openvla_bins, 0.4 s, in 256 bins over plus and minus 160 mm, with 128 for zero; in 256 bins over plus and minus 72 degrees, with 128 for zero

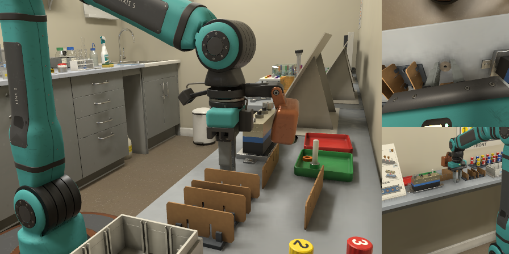R 69 78 608, 4 97 24, 32 -24 92, 26. Camera 244, -4 -97 -24

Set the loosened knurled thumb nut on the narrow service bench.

128 128 128 128 128 128 95
